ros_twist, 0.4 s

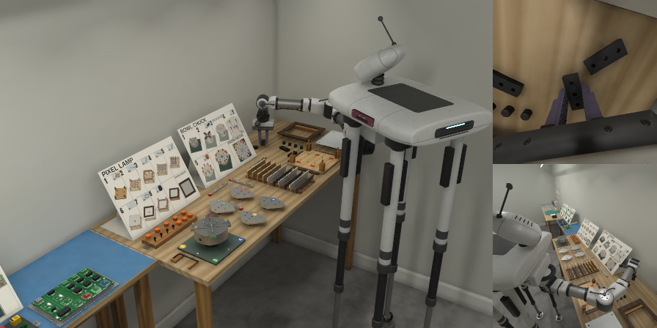R 817 194 890, 0 -1 -100, 58 82 -1, 24. Base. Camera -1501 1431 2063, 80 -39 -45, -45 -89 -2

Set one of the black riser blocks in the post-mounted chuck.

twist: {linear: {x: -0.011, y: 0.010, z: 0.206}, angular: {x: 0.00, y: 0.00, z: 0.00}}
gripper: {position: 0.000}
cmd_vel: {linear: {x: 0.000, y: 0.000}, angular: {z: 0.000}}
